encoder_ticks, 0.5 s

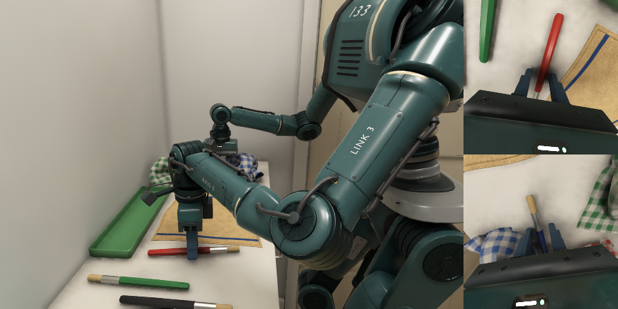R joints 16 26 -17 95 30 -103 -73, 432 -282 803, 0 0 -100, 100 1 0, 32. L joints 33 24 -51 93 40 -97 59, 432 132 798, 0 1 -100, 20 -98 -1, 35. Torso joints 448. Base. Camera 278 697 1208, 11 -94 -32, -99 -12 0
2234,2348,1860,3131,2389,872,1216,32,2426,2323,1462,3103,2498,948,2718,35,448,0,0,2048

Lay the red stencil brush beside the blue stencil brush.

2235,2348,1860,3130,2389,872,1216,32,2422,2321,1459,3093,2493,959,2715,35,448,0,0,2048
